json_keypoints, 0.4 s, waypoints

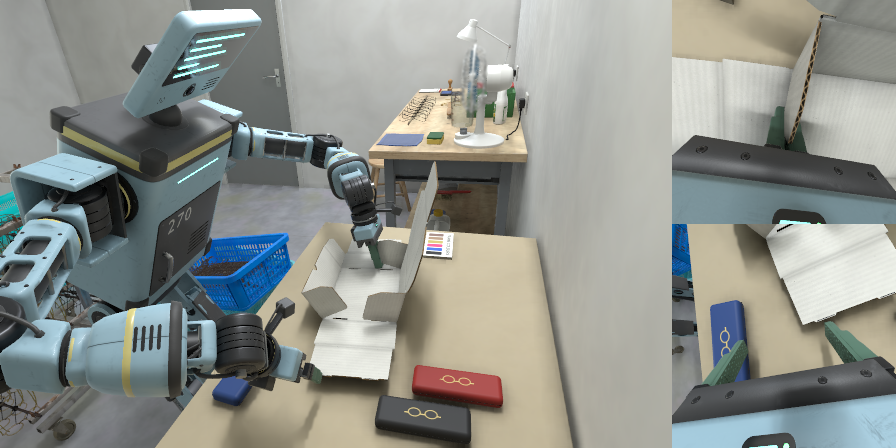R 466 -296 876, 0 57 -82, 100 -4 -3, 108. L 549 143 842, 25 -10 -96, 0 -99 10, 2. Base. Camera 756 -799 1452, -29 85 -45, 96 28 -8
{"right": {"points": [466.2, -363.9, 974.5, 402.2, -293.1, 877.6, 530.0, -298.3, 873.9]}, "left": {"points": [519.5, 155.3, 957.2, 549.4, 132.2, 842.8, 549.5, 154.5, 840.5]}, "base": [0.0, 0.0, 0.000]}

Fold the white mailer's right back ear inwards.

{"right": {"points": [468.9, -327.6, 979.3, 409.7, -258.0, 878.5, 537.6, -260.9, 882.7]}, "left": {"points": [518.4, 165.1, 960.5, 549.2, 134.9, 848.0, 549.3, 154.6, 844.5]}, "base": [-0.2, 0.1, 0.000]}
